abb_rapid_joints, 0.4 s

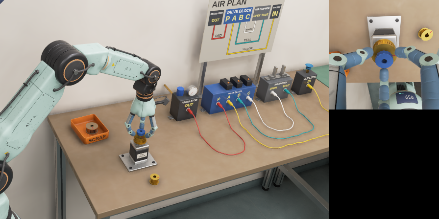R joints -14 29 81 -2 62 138, 539 139 1015, 1 1 -100, -54 -84 -1, 43, tips 0 -30 147, 26 15 147, -26 15 146. Torso joints 274. Base. Camera -137 -1049 2031, 45 70 -55, 87 -48 11
MoveAbsJ [-14.4,29.5,80.8,-2.0,61.5,137.8], vmax, fine, tool0;
g_MoveTo 43.1;
Set_thumb [0.0,-29.6,146.6];
Set_index [25.6,14.7,146.6];
Set_middle [-25.6,14.7,146.4];
Set_torso [274.1];
Set_base [0.0,0.0,0.0];

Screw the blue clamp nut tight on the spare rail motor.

MoveAbsJ [-14.4,29.6,80.7,-2.0,61.8,87.5], vmax, fine, tool0;
g_MoveTo 42.9;
Set_thumb [0.0,-29.7,146.6];
Set_index [25.6,14.6,146.7];
Set_middle [-25.8,15.3,147.0];
